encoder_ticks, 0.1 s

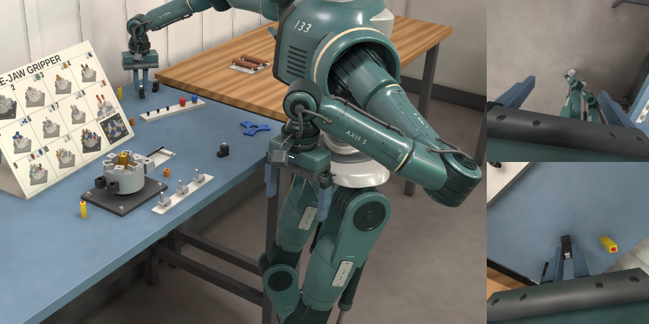R joints 81 66 -119 44 -64 62 -121, 419 -647 35, 1 0 -100, 100 6 1, 15. L joints -43 65 64 135 90 -116 61, 232 420 238, -1 0 -100, 58 -82 0, 110. Torso joints 483. Base. Camera 603 1492 945, -21 -85 -48, -97 23 3
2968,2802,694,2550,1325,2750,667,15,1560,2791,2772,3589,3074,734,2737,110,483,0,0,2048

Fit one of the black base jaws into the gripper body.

3041,2840,689,2614,1269,2788,707,10,1560,2790,2772,3589,3074,733,2736,110,483,0,0,2048
